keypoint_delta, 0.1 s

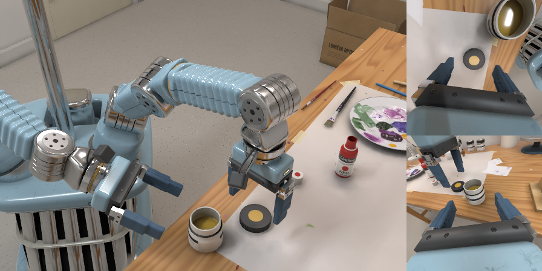R -67 622 523, 90 34 -26, -28 0 -96, 90. L 97 625 545, 0 100 0, -74 0 67, 90. Camera 683, 0 65 76, 100 0 0

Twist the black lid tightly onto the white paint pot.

R501501499 L500502500506499495494499505
